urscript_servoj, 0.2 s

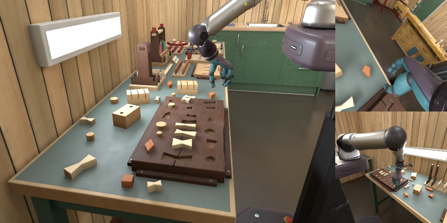R joints 72 86 59 106 88 -96 4, 327 -229 93, 0 0 -100, -87 -50 0, 38, tips 15 20 124, 24 73 125, 7 74 125, -10 40 66, -21 39 60. Torso joints 889. Base. Camera 354 763 429, 18 -88 -43, -98 -19 -1
servoj([1.2486, 1.5000, 1.0316, 1.8536, 1.5376, -1.6757, 0.0776])
rq_move(153)
set_thumb([0.015, 0.020, 0.124])
set_index([0.024, 0.073, 0.125])
set_middle([0.007, 0.074, 0.125])
set_ring([-0.010, 0.040, 0.066])
set_little([-0.021, 0.039, 0.060])
set_torso([0.889])
set_base([0.000, 0.000, 0.0000])

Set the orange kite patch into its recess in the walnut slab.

servoj([1.2519, 1.5571, 1.0293, 1.6190, 1.5649, -1.6736, 0.0228])
rq_move(152)
set_index([0.023, 0.074, 0.125])
set_torso([0.894])
set_base([0.000, 0.000, -0.0001])
